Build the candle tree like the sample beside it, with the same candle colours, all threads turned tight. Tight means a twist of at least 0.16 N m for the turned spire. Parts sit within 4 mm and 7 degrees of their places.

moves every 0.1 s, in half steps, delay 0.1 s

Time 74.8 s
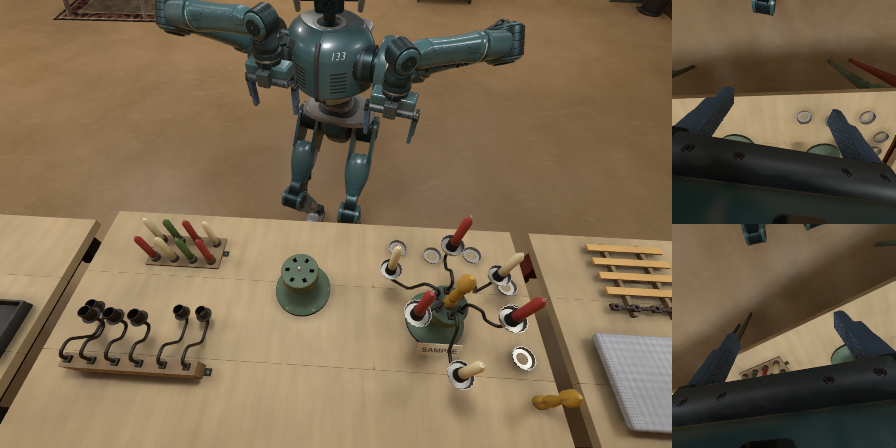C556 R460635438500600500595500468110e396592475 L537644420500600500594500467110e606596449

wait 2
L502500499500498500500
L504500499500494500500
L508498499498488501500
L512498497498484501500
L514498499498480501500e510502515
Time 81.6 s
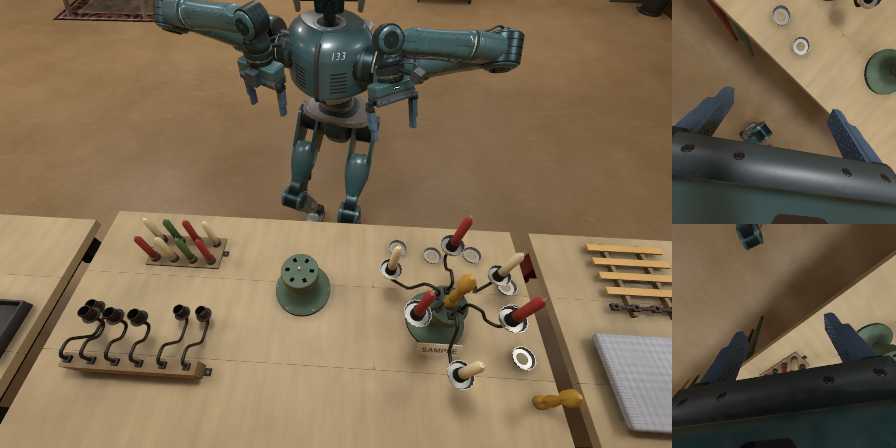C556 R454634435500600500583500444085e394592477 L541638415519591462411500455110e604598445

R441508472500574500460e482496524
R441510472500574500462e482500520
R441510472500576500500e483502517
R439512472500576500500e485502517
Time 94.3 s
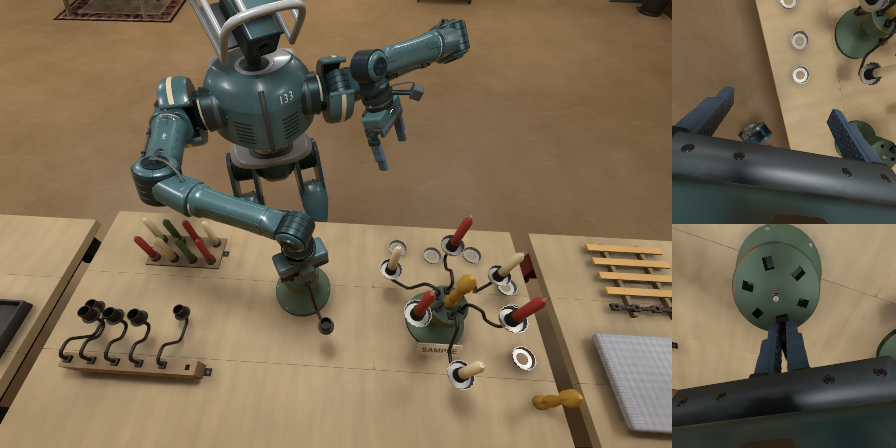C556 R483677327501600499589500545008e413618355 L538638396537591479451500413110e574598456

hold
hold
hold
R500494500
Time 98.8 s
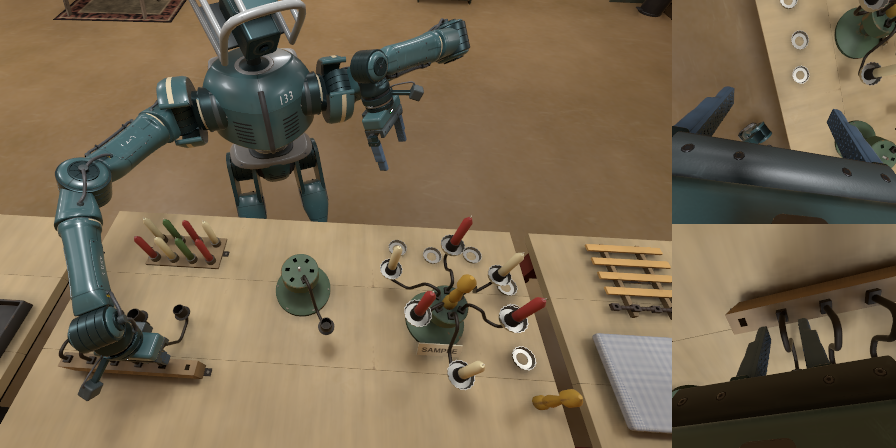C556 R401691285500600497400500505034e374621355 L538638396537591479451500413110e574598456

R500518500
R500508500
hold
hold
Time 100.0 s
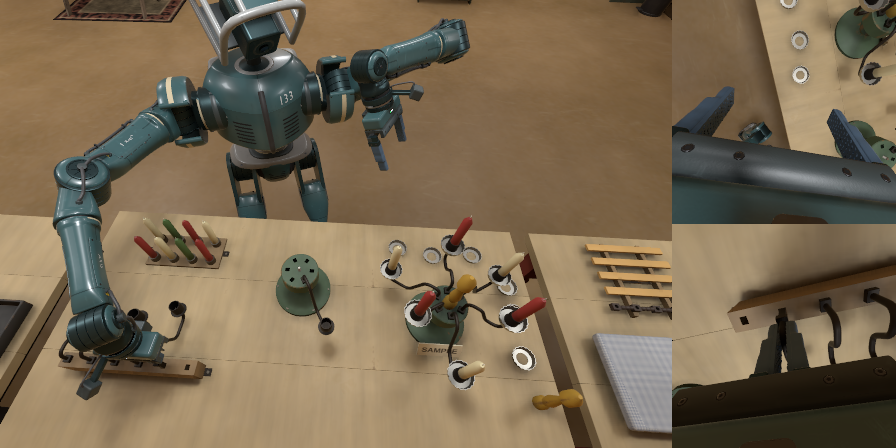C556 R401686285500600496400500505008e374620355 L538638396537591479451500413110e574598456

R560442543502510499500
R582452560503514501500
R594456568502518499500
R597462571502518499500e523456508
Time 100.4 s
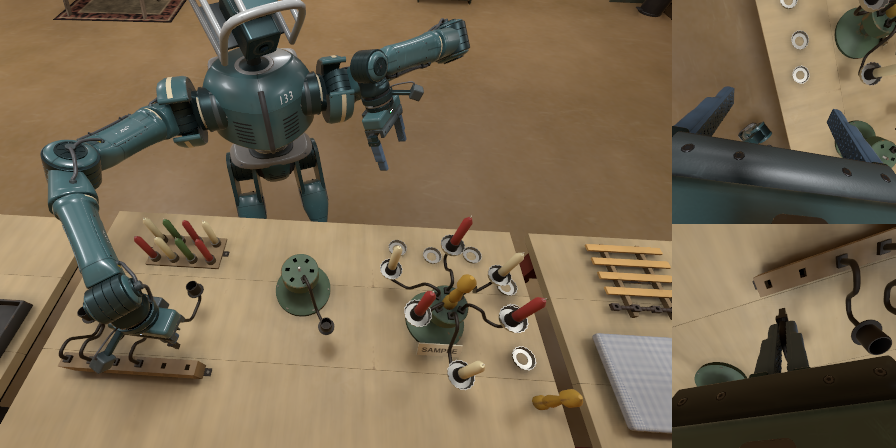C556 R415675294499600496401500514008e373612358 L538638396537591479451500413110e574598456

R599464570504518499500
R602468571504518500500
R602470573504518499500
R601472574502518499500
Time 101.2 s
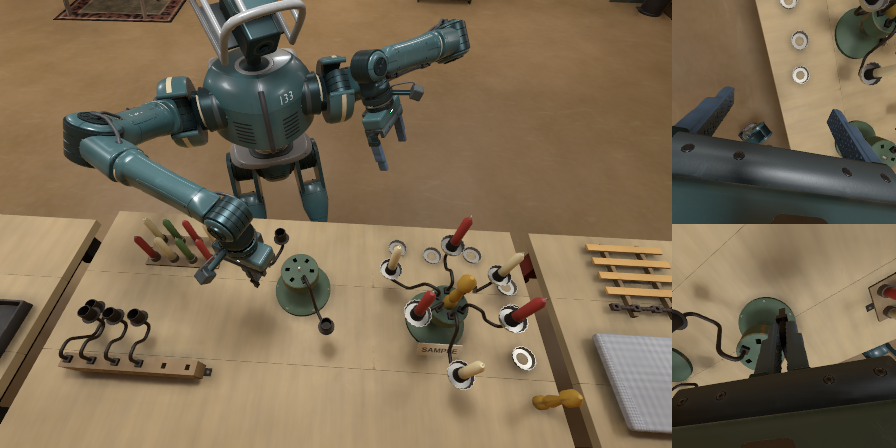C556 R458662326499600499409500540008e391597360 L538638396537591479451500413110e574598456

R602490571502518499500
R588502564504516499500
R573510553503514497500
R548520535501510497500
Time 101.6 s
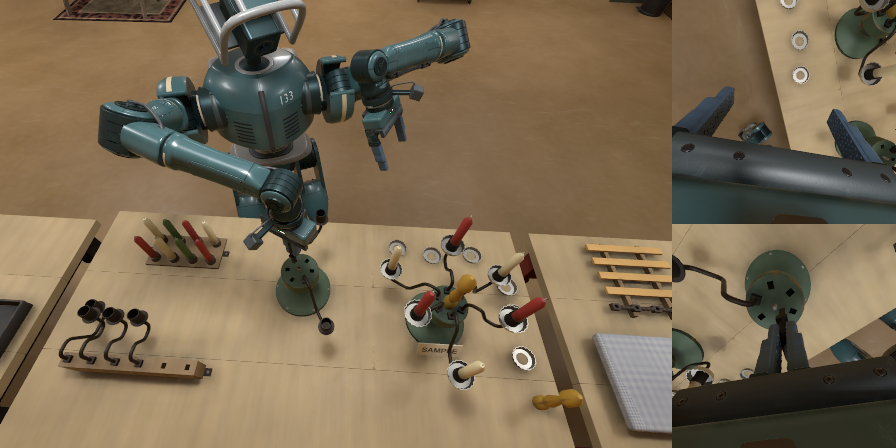C556 R478662340499600500414500552008e407594363 L538638396537591479451500413110e574598456

R526522517
R509516507
hold
hold
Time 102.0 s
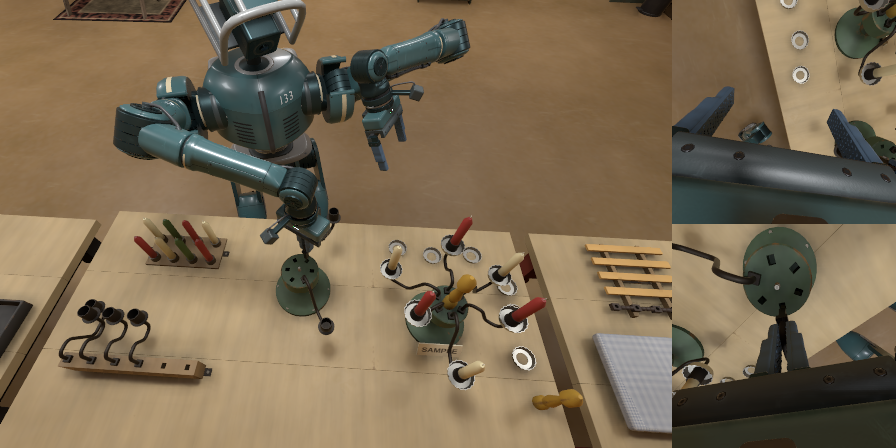C556 R484665344500600500416500554008e413595364 L538638396537591479451500413110e574598456

hold
R499506498
R499514498502500499500
R499520498
R499520498
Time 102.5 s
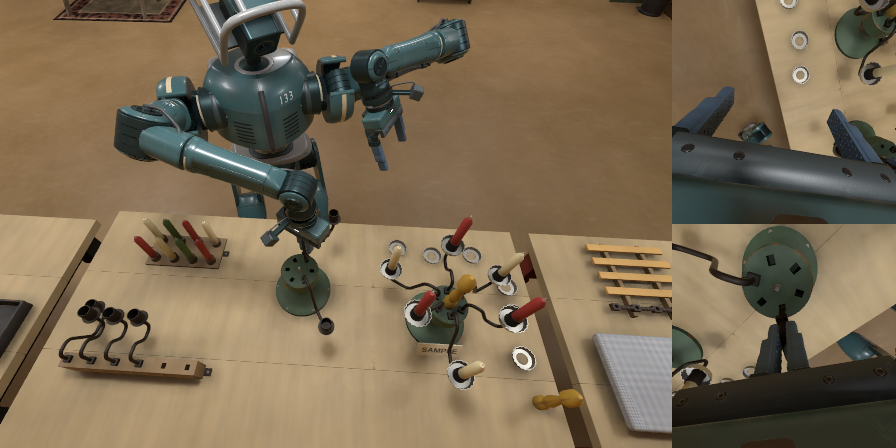C556 R484668343500600501416500554008e413597363 L538638396537591479451500413110e574598456

R499518498
R500514500
R500508500
hold
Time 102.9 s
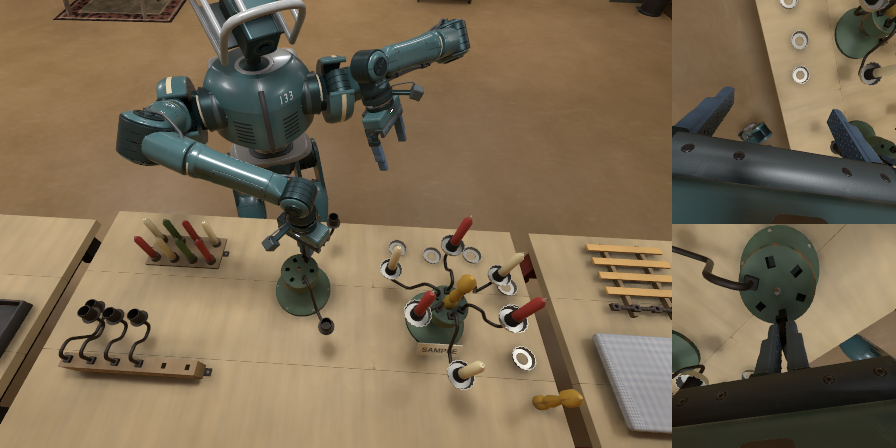C556 R483671343500600501416500554008e413598363 L538638396537591479451500413110e574598456

hold
R500516500
R500530500
R500528500
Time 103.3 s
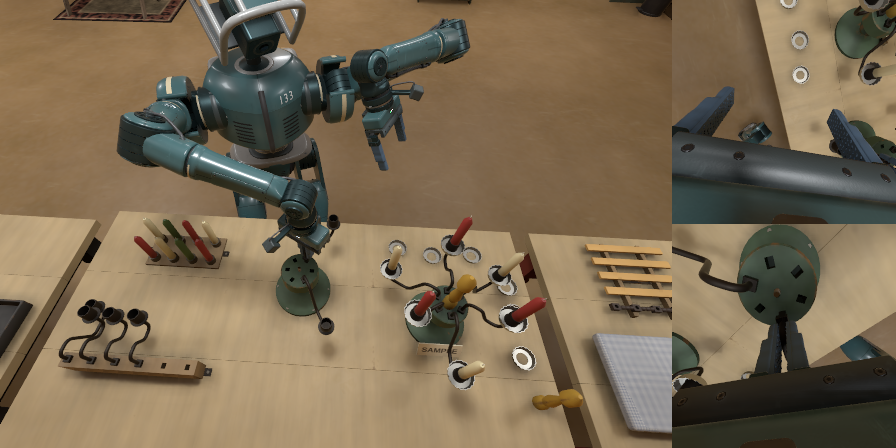C556 R483675343500600501416500554008e413599362 L538638396537591479451500413110e574598456

R500516500
hold
R500504500500502500514
hold
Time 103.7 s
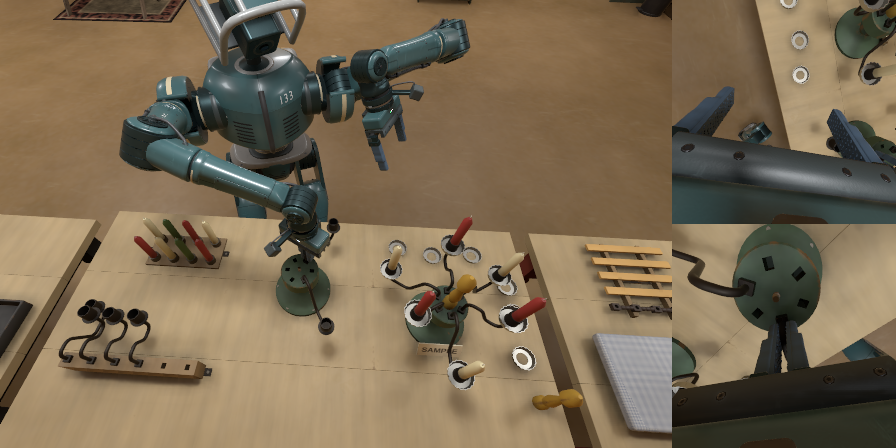C556 R484677343500600500416500555009e414600362 L538638396537591479451500413110e574598456

R500502500502500499500
hold
R500494500
R500470500
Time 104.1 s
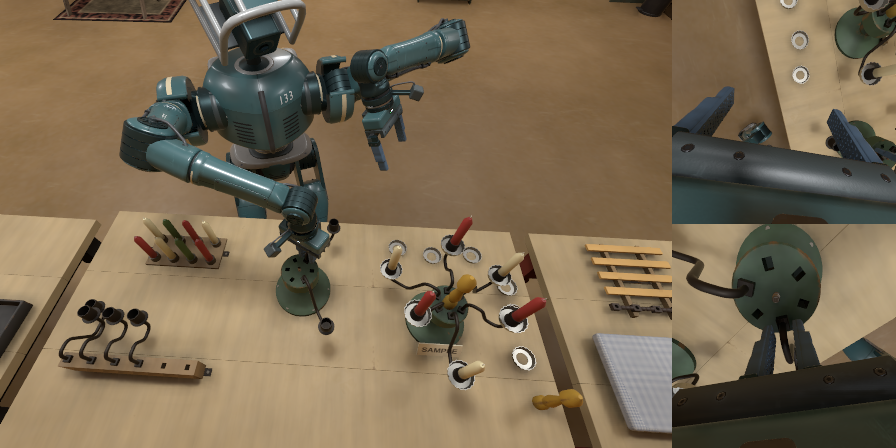C556 R484677343501600501416500555022e414601361 L538638396537591479451500413110e574598456

R494448496
R463458478498494501500
R429482457498488501512
R402500442500484500500e420498489
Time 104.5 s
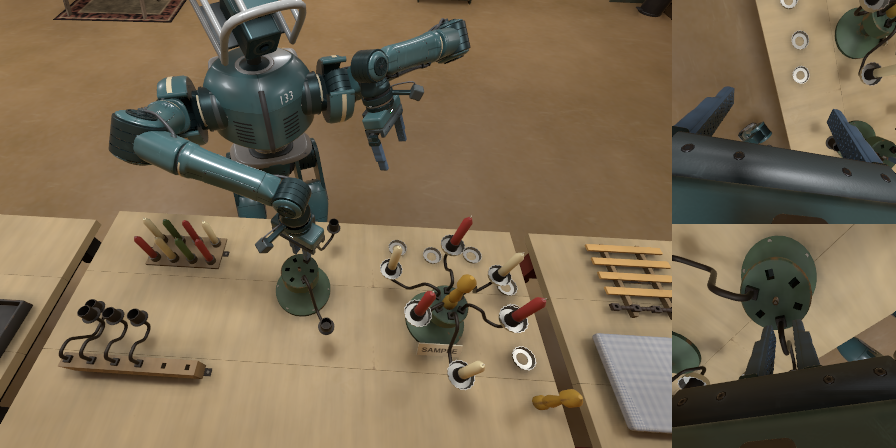C556 R478669340500600500415500552022e410597362 L538638396537591479451500413110e574598456

R388506435500482500500
R382508431498482501500
R382510431499482503500
R382512431499482503500
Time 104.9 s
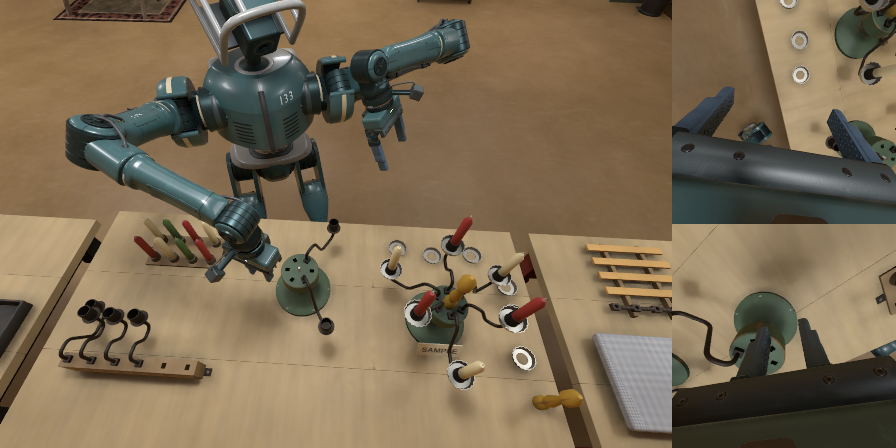C556 R455670326501600500409501541034e392598360 L538638396537591479451500413110e574598456

R381512429498482501500
R384512430496482501500
R382514431496482501500e443518508
R387514433498482501500
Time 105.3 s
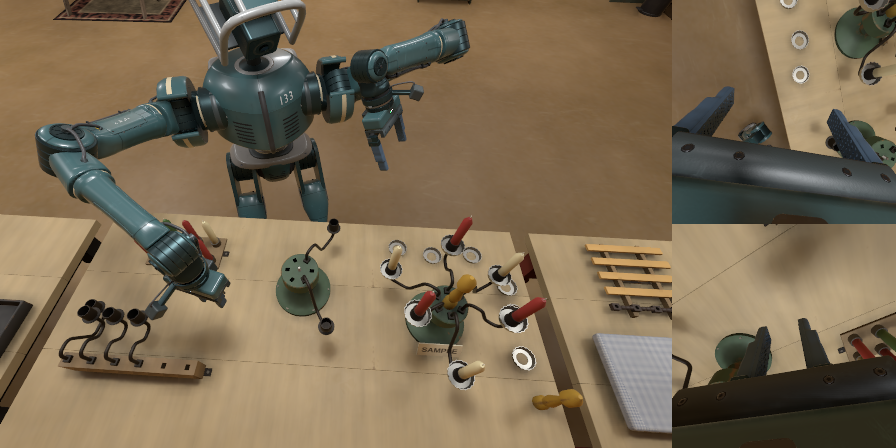C556 R429673311500600498404500528034e375604360 L538638396537591479451500413110e574598456

R386514431498482501500e457538500
R385518432498482501500e461546498
R385522432498482501500
R398522439496484501500
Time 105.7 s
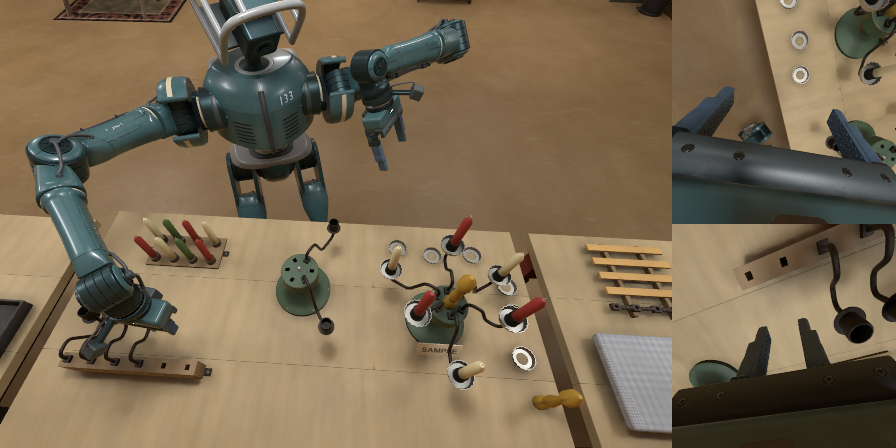C556 R404676296500600498401501515034e365611361 L538638396537591479451500413110e574598456

R415522450496486501500
R440522464498490501500
R466520479500494500500
R488512492
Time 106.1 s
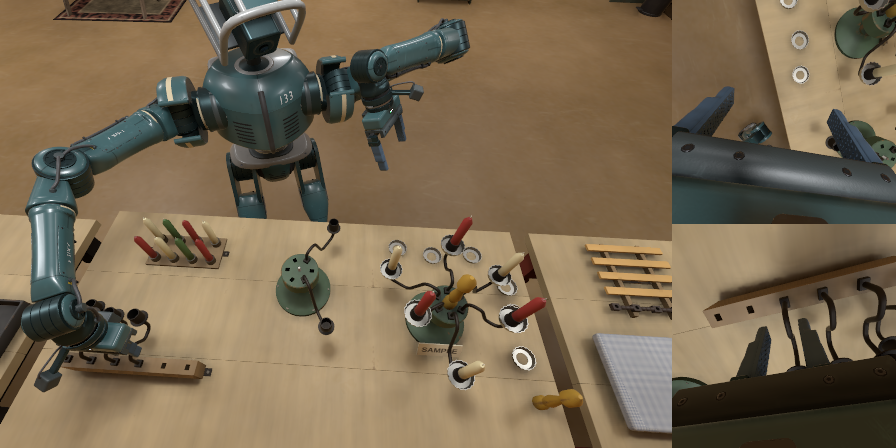C556 R388681287500600497400500506034e364618359 L538638396537591479451500413110e574598456

R497504497
hold
hold
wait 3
R503498501
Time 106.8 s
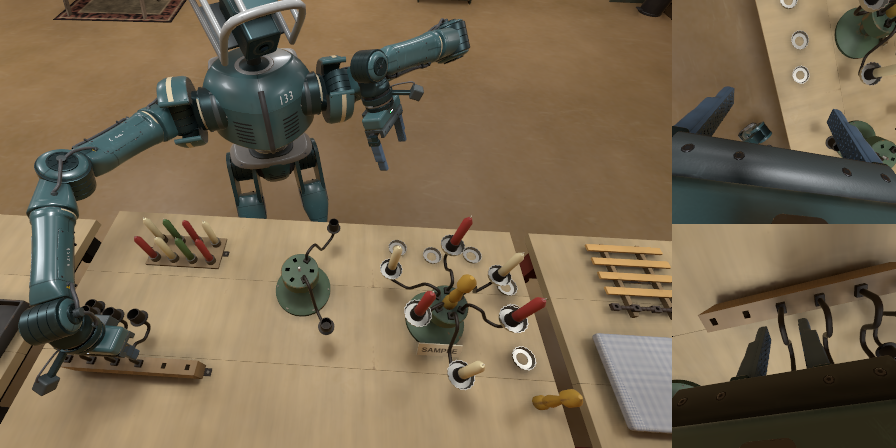C556 R387682286500600497400500506034e364619359 L538638396537591479451500413110e574598456

hold
R500500500
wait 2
R502520499
R501542497
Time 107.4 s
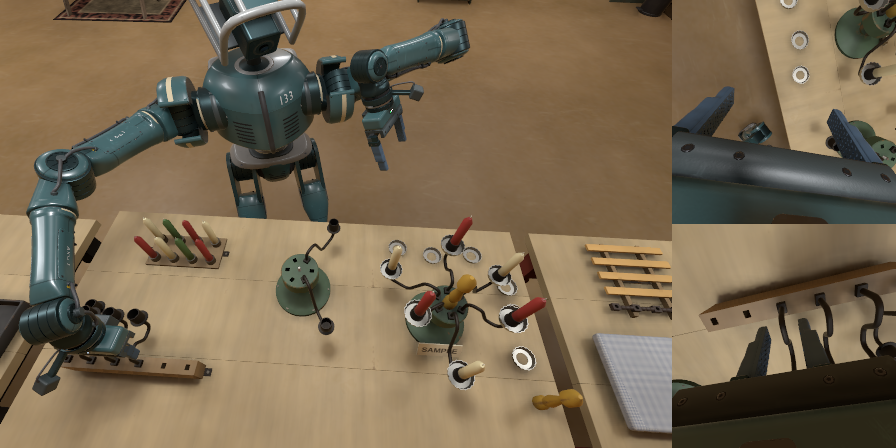C556 R387682286500600496400500506034e364619359 L538638396537591479451500413110e574598456

R500552496
R501548497498500501466
R502532499
R498518501500500500500
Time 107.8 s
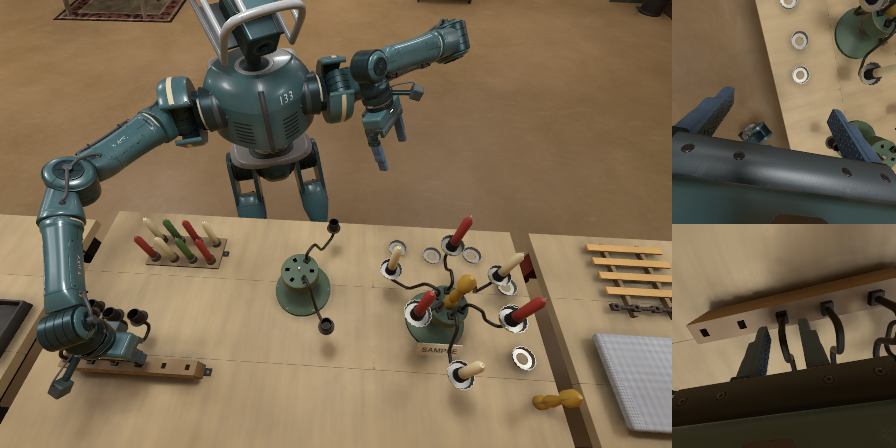C556 R387692285500600496400500506033e365623358 L538638395537591479451500413110e574598456

R497508499
hold
hold
hold
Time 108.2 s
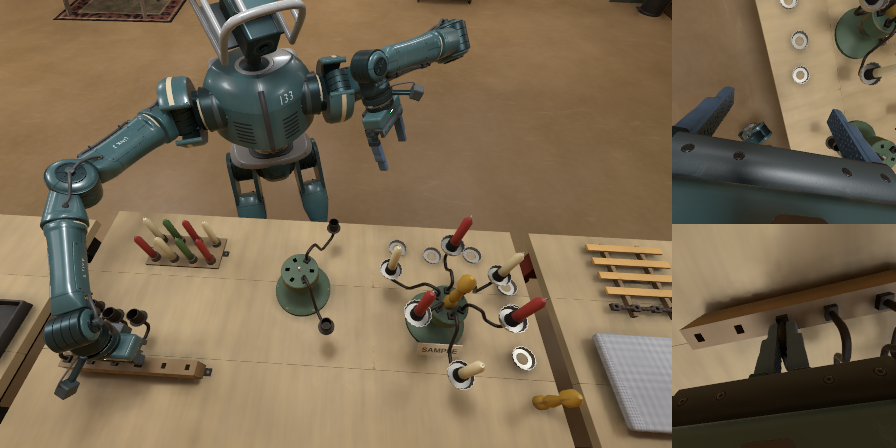C556 R387694285500600496400500506008e365624358 L538638396537591479451500413110e574598456

hold
R498484501
R499466503
R499444503
R504432505500502500500
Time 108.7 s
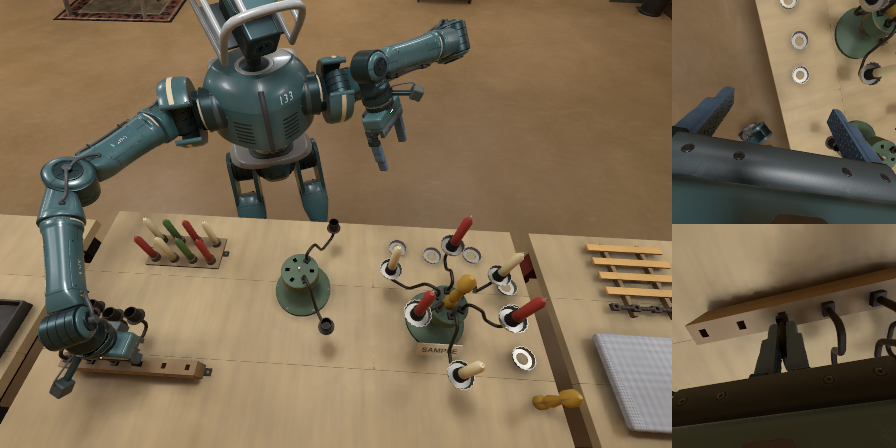C556 R387690285500600496400500506008e364623358 L538638395537591479451500413110e574598456

R527426515500512500500
R556426527502524499500
R583434540503536501500e517450506
R599444549503542501500e526450505
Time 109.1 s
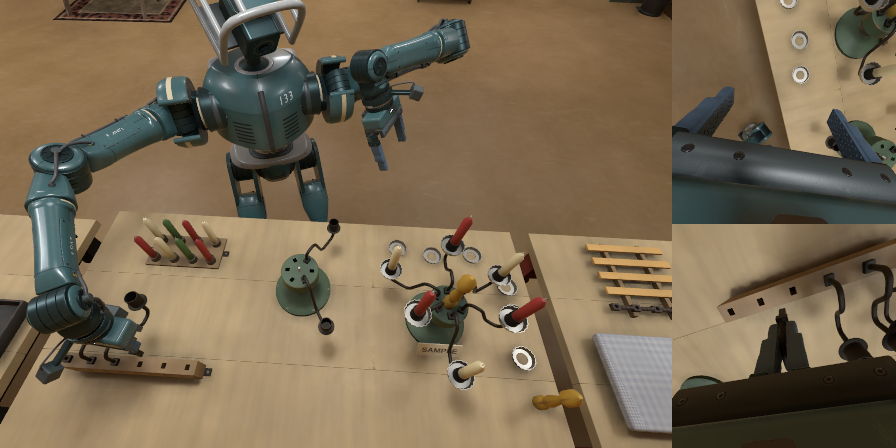C556 R395675289500600496402500518008e364615360 L538638396537591479451500413110e574598456

R608450554502548499500
R608456554504550499500
R613460556503550497500
R611466557502550499500
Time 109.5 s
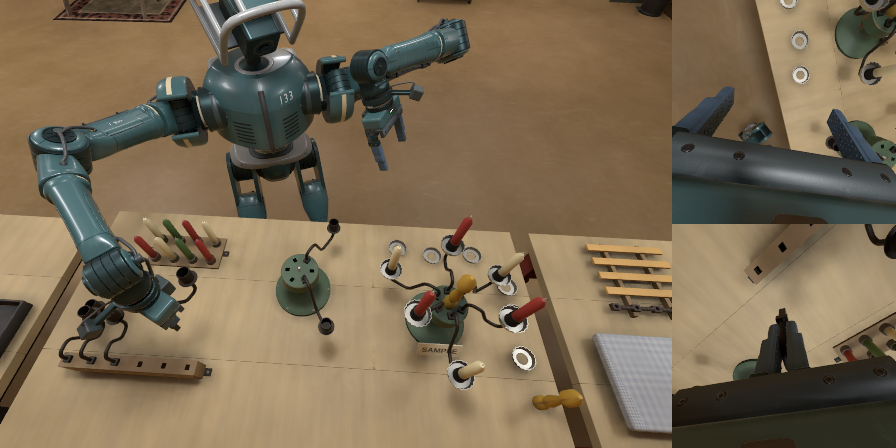C556 R418664301498600498414500551008e370606360 L538638396537591479451500413110e574598456

R611470557502550499500
R613472556501550497500e566466504
R615476555501552497500e571468506
R615480557501552497500e576474506
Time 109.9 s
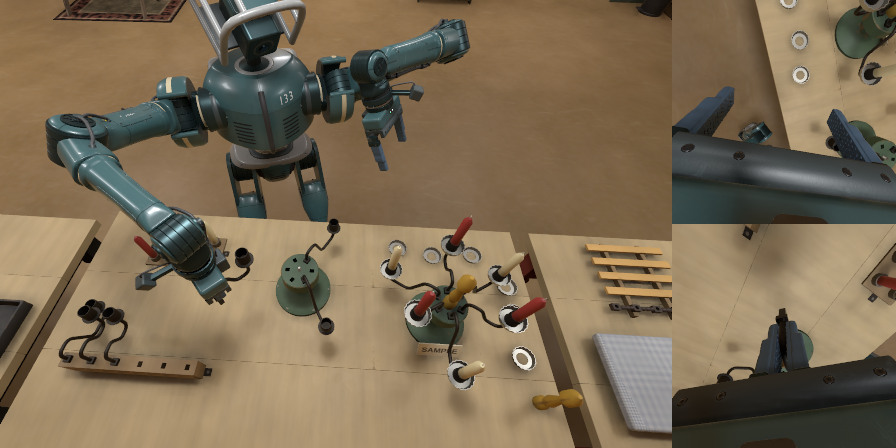C556 R442658313498600498439500579008e383599361 L538638395537591479451500413110e574598456

R615484557503552497500e579480509
R613490556501552497500
R615498557501552497500
R610508555501550497500
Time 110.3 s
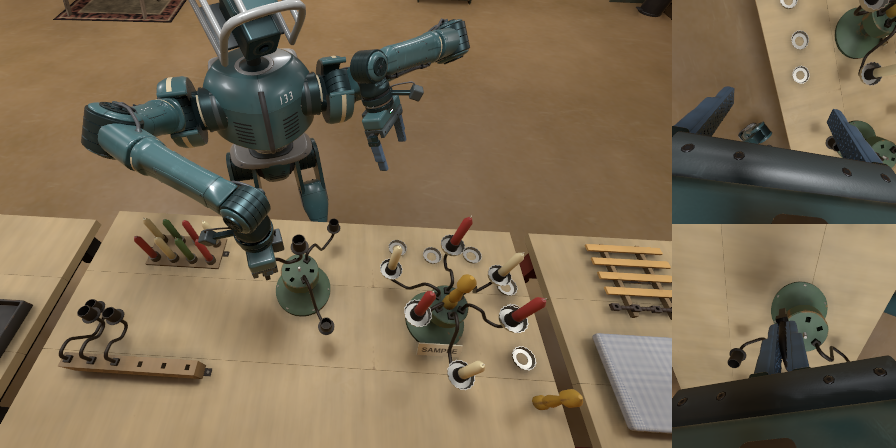C556 R467656325499600499473500596008e401594363 L538638396537591479451500413110e574598456

R597524549501544497500
R576538539499536498500
R548542522499522498500
R521536509501510497500
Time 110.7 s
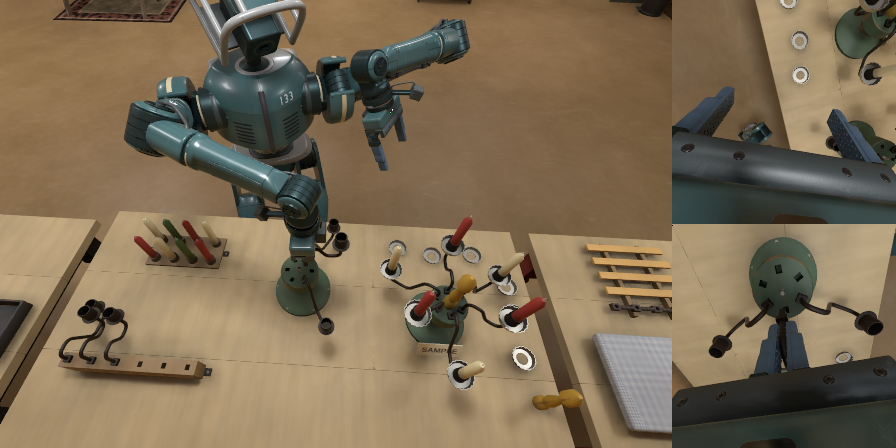C556 R486662335499600500503500600008e417595366 L538638396537591479451500413110e574598456

R505520502
hold
hold
hold
hold
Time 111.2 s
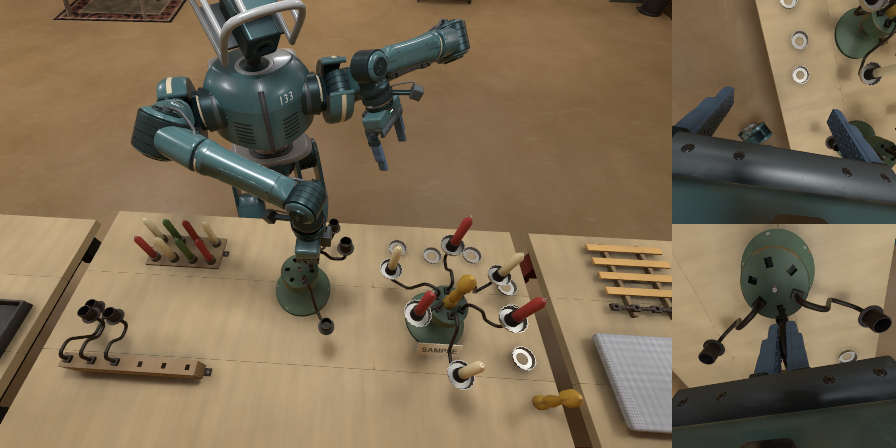C556 R487666336500600500505500600008e420597365 L538638396537591479451500413110e574598456

hold
R499498498
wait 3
R500508500
R501516497
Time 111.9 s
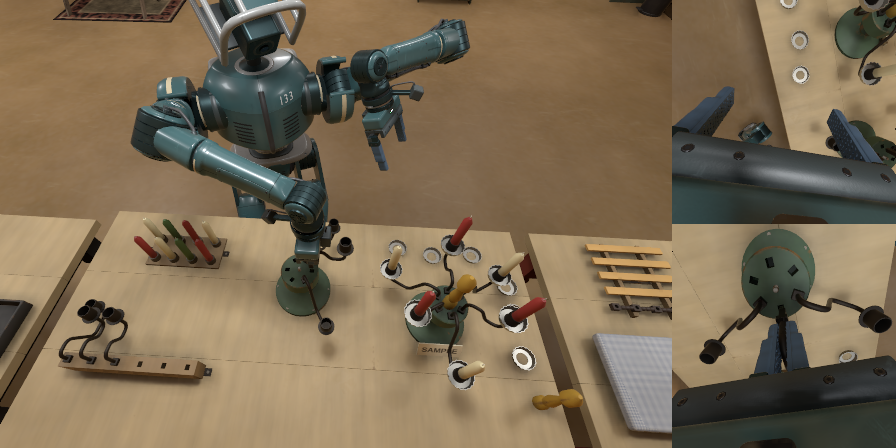C556 R487666336500600500505500600008e420597365 L538638396537591479451500413110e574598456

R501518497499500498500
R501518497
R499518498
R500516500
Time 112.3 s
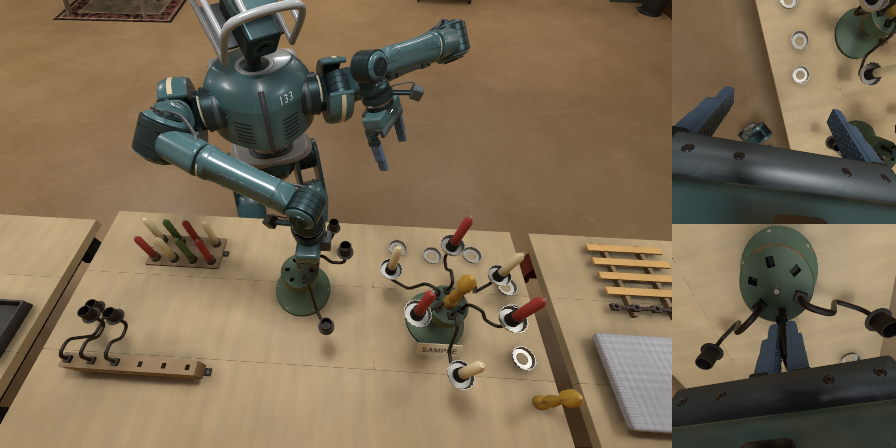C556 R487670335501600500505500600008e420599364 L538638396537591479451500413110e574598456

R500508500
R500502500
hold
hold
R500516500
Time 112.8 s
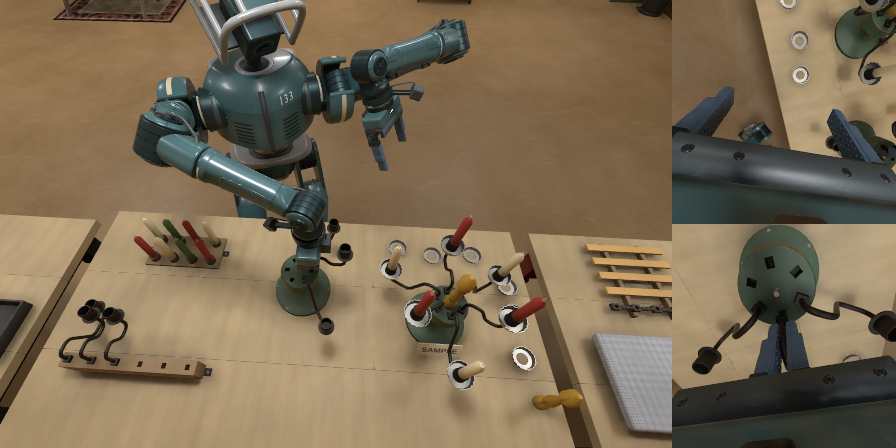C556 R487672335501600500505500600008e420600364 L538638396537591479451500413110e574598456

R500530500
R500528500
R500516500
hold
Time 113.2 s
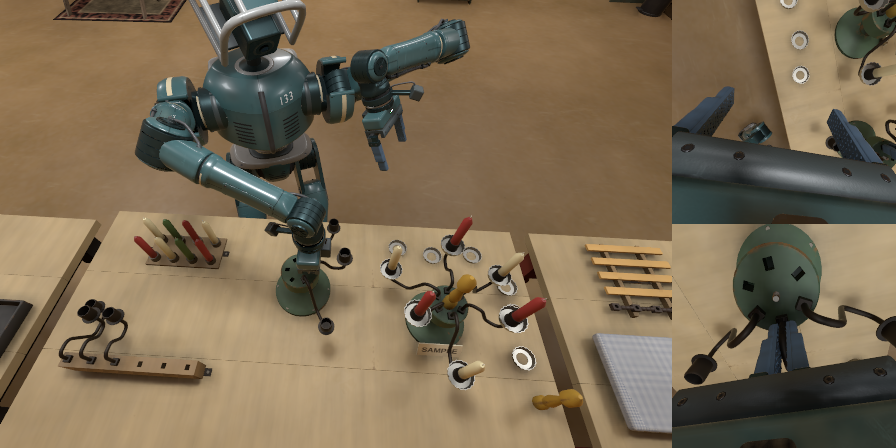C556 R488677335501600500505500600008e420602363 L538638396537591479451500413110e574598456

R500502500500500500514
hold
R500502500
hold
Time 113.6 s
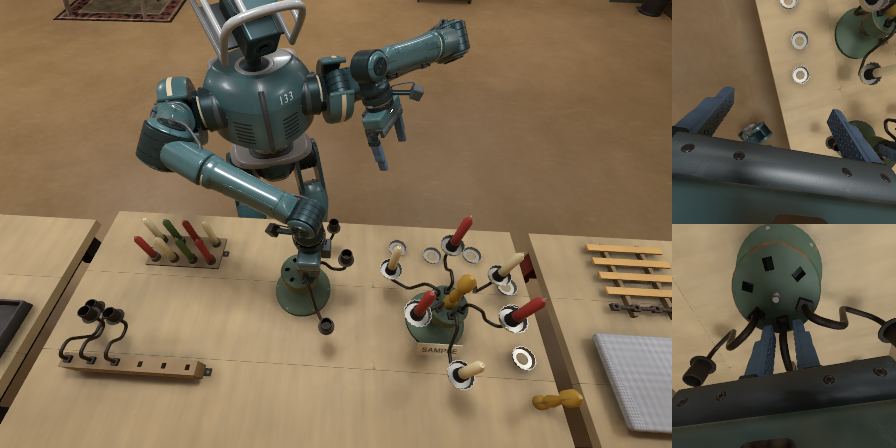C556 R488677335501600500505500600022e420602363 L538638396537591479451500413110e574598456

R500496500
R500470500
R497444499
R479432491500492500500
R454436482500482500512
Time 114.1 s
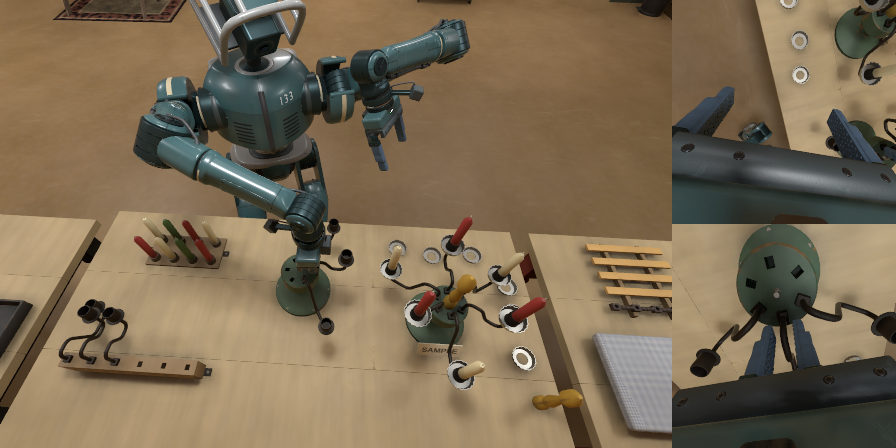C556 R487671335501600500505500600022e419600364 L538638396537591479451500413110e574598456

R423454468501470502500
R398476459499460503500
R386492451499456503500
R384502452501454502500
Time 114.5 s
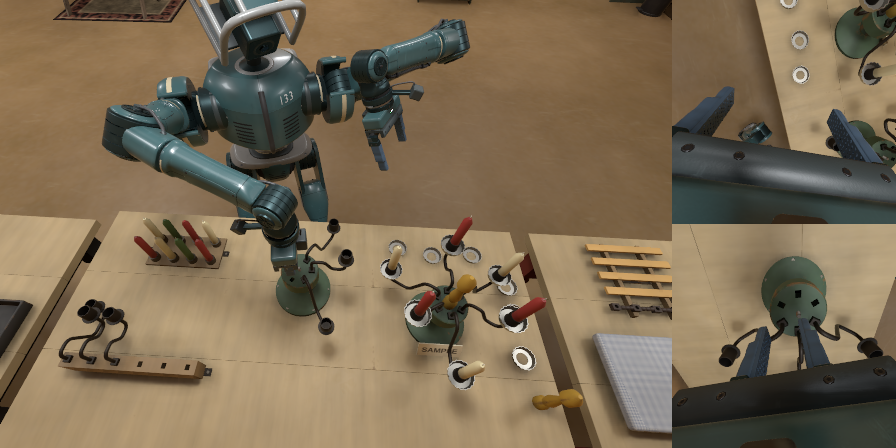C556 R469661327500600500481500598034e401595362 L538638396537591479451500413110e574598456

R381510450501454502500e411510492
R384516452499454503500e417514497
R386518451498454501500e420518500
R384522452499454503500
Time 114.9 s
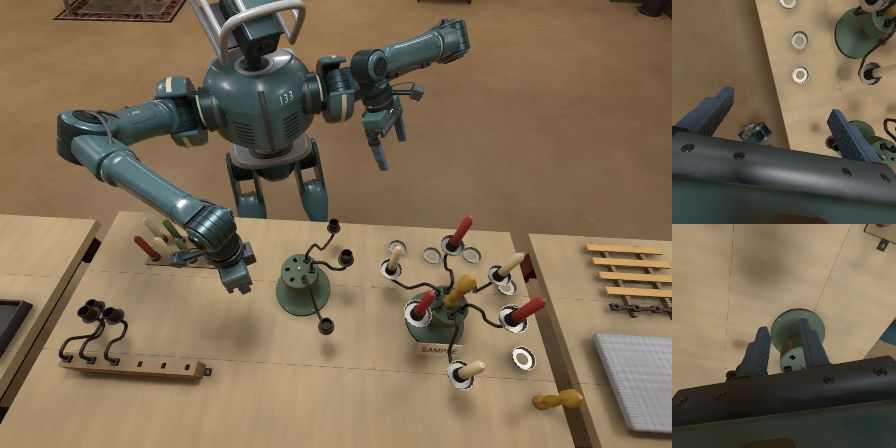C556 R447663318500600500453500588034e386597361 L538637396537591479451500413110e574598456

R384522452499456503500
R386524451499454503500
R386526451498454501500
R386528453498454501500
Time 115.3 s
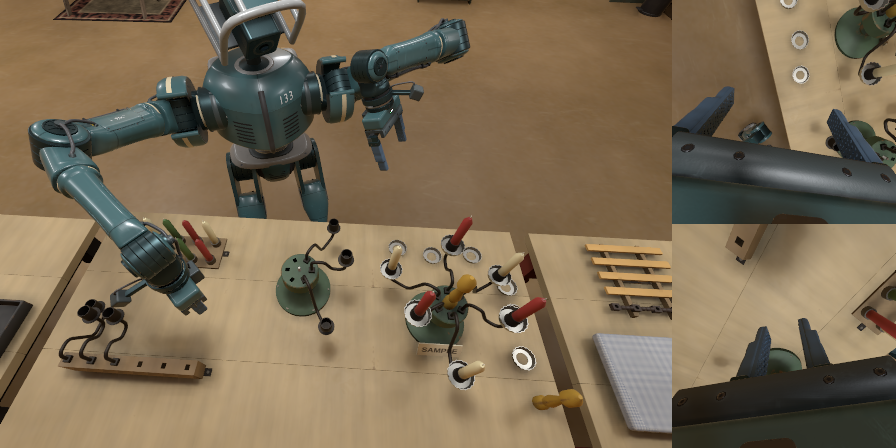C556 R422667308499600499426500567034e371603361 L538638396537591479451500413110e574598456

R389530454498456501500
R388530452498456501500
R388532452498456501500
R392532455498456501500e483528500
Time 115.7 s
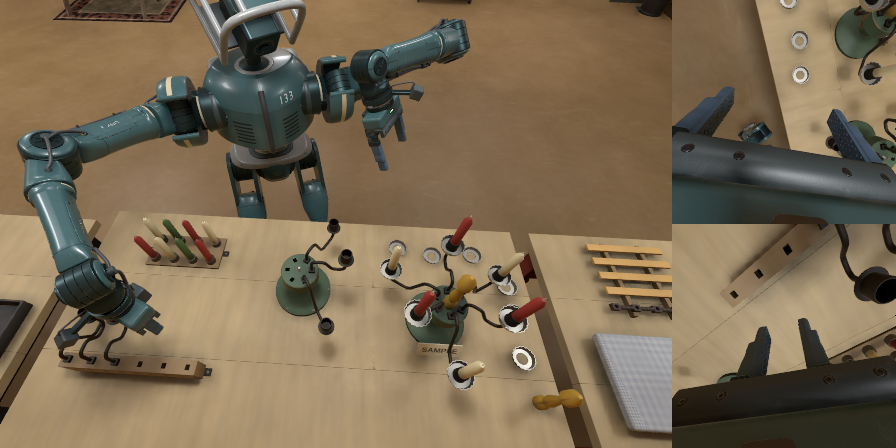C556 R395675296500600498407501536034e359613363 L538638396537591479451500413110e574598456

R405530461498462501500
R424526466496468501500
R445522477498476501500
R466516485498486501500
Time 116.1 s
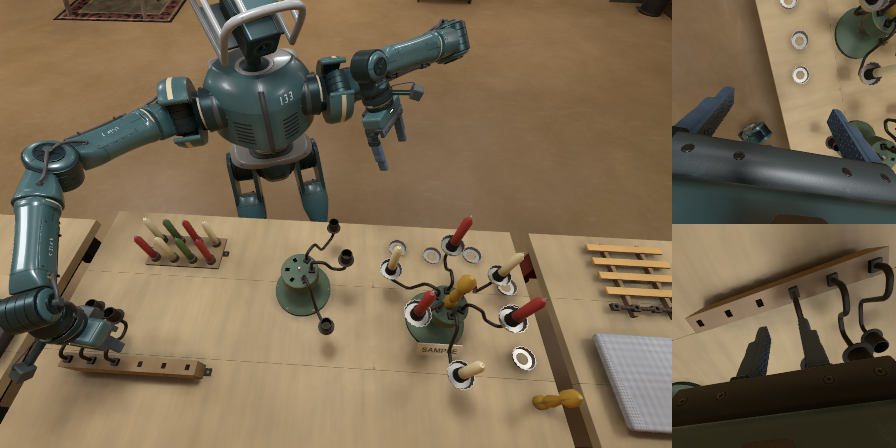C556 R376681288500600496401500510034e358618362 L538638396537591479451500413110e574598456

R484508493
R495502498501498502500
hold
hold
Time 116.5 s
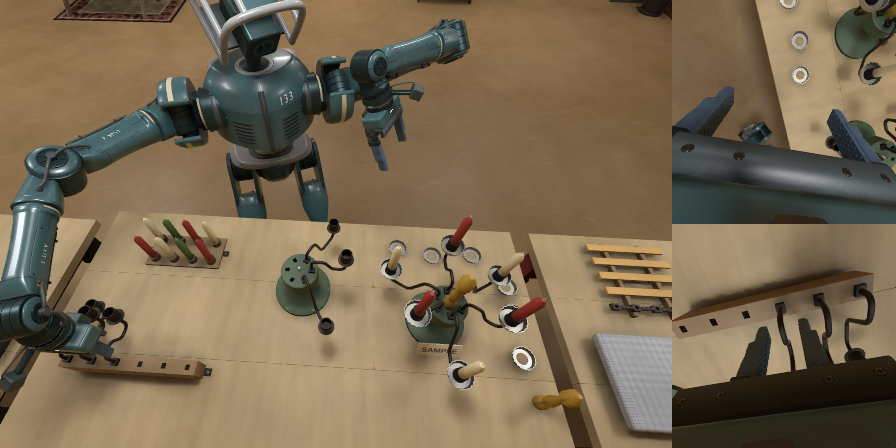C556 R373682287500600496400500506034e358619362 L538638396537591479451500413110e574598456

R504520499
R506540498
R504550499
R503546497498500501466
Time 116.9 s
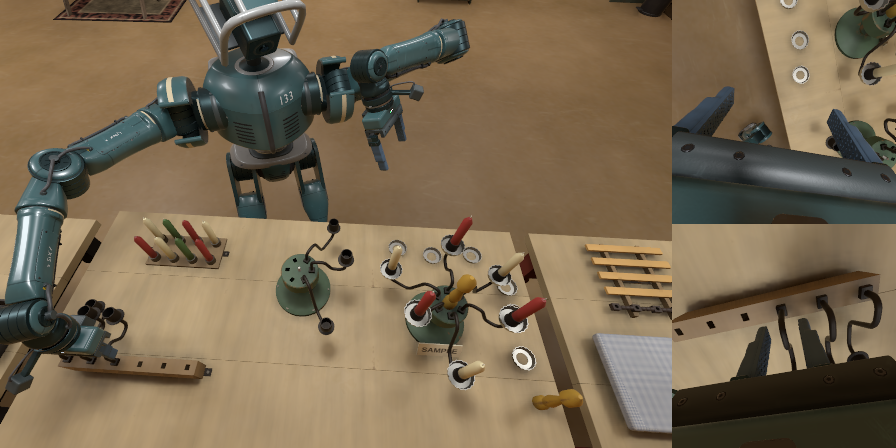C556 R373688286500600497400500506034e359622361 L538638396537591479451500413110e574598456

R502532499
R502518499
R500508500
R500504500
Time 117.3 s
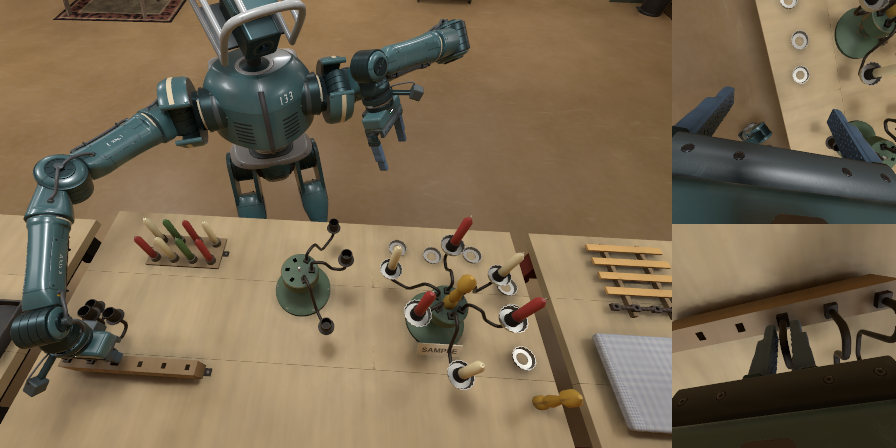C556 R374694286499600496400499506012e359624361 L538638396537591479451500413110e574598456

hold
hold
R500486500
R501466502
R501444502
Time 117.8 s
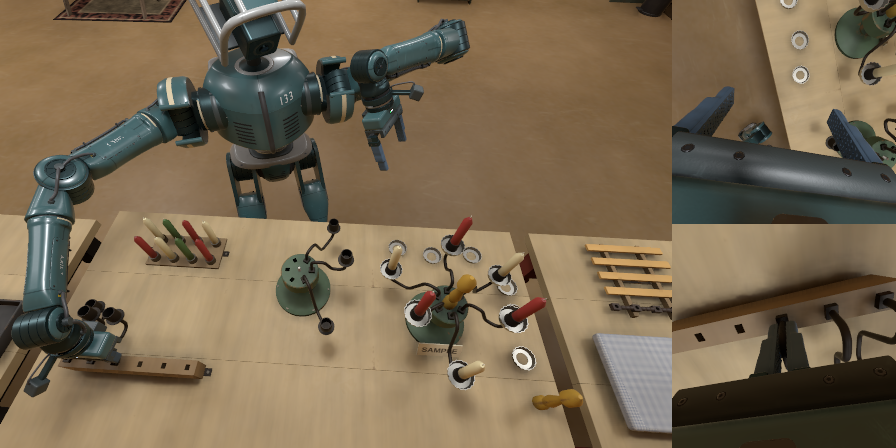C556 R374693286499600496400499506008e359624361 L538638395537591479451500413110e574598456

R506436504502496499500
R532450515502476499500
R564466526502452499500
R585476535500436500500e500476504
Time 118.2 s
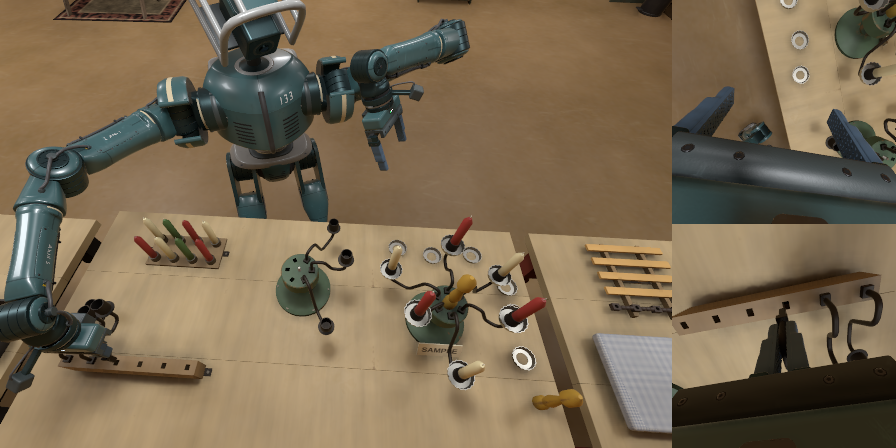C556 R378681288500600496400500494008e358618362 L538638395537591479451500413110e574598456

R594478540502430499500e507476501
R596480541502428499500e514480497
R595480539502428499500
R595480539503430501500
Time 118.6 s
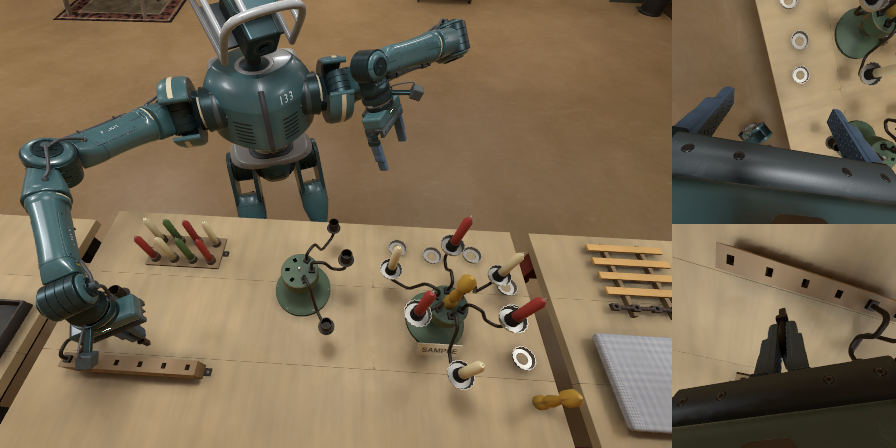C556 R396677296502600497413500450008e359614363 L538638396537591479451500413110e574598456

R595480539503430501500
R596482541500428500500
R594484540500430500500
R594484540501430502500
